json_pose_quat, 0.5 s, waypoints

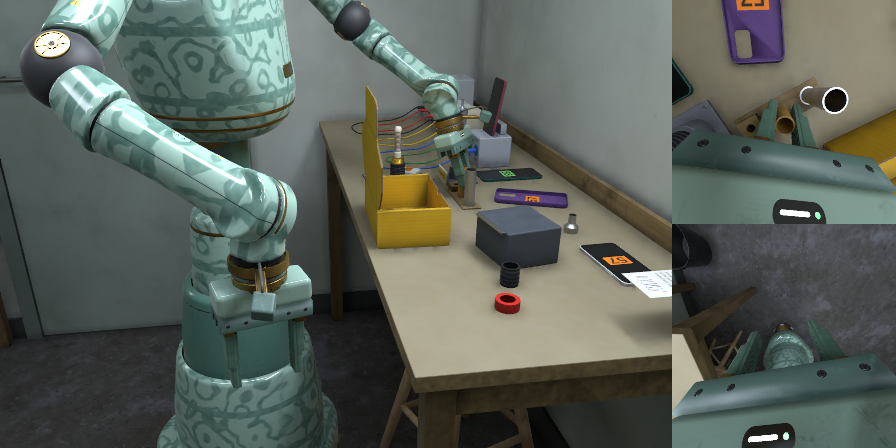R 245 -559 894, 0 -2 -100, -84 -55 1, 66. L 493 252 868, 32 -14 -94, -40 -92 0, 20. Base. Camera 453 -1152 1346, -18 90 -39, 98 18 -3
{"right": {"position": [0.245, -0.559, 0.894], "rotation": [0.009, 0.880, -0.475, 0.002], "gripper": 0.066}, "left": {"position": [0.493, 0.252, 0.868], "rotation": [0.037, 0.964, -0.201, 0.172], "gripper": 0.020}, "base": [0.000, 0.000, 0.000]}

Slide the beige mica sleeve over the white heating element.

{"left": {"position": [0.481, 0.251, 0.921], "rotation": [0.036, 0.963, -0.206, 0.170], "gripper": 0.016}}
